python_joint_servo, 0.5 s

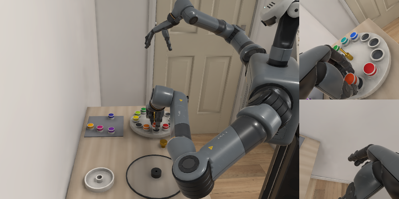R joints 60 88 -29 123 82 -85 51, 546 -265 318, 0 0 -100, 100 0 0, 96, tips 17 -13 122, 29 106 124, 6 107 125, -18 107 121. L joints 41 57 -51 133 57 -62 18, 462 27 60, 1 0 -100, -50 87 -1, 21, tips 17 -29 123, 25 -66 125, 6 -65 124, -14 -42 56. Torso joints 565. Base. Camera 233 921 666, 25 -85 -47, -95 -30 4
right.servo_j([1.040, 1.539, -0.508, 2.141, 1.431, -1.488, 0.886])
right.gripper.move(0.096)
right.move_thumb(0.017, -0.013, 0.122)
right.move_index(0.029, 0.106, 0.124)
right.move_middle(0.006, 0.107, 0.125)
right.move_ring(-0.018, 0.107, 0.121)
left.servo_j([0.718, 0.999, -0.893, 2.319, 1.003, -1.086, 0.308])
left.gripper.move(0.021)
left.move_thumb(0.017, -0.029, 0.123)
left.move_index(0.025, -0.066, 0.125)
left.move_middle(0.006, -0.065, 0.124)
left.move_ring(-0.014, -0.042, 0.056)
torso.move(0.565)
base.move(0.000, 0.000, 0.000)

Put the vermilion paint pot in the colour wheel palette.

left.servo_j([0.677, 1.011, -0.888, 2.323, 1.002, -1.042, 0.296])
left.gripper.move(0.006)
left.move_thumb(0.018, -0.038, 0.121)
left.move_index(0.025, -0.061, 0.124)
left.move_middle(0.006, -0.061, 0.123)
left.move_ring(-0.013, -0.042, 0.057)
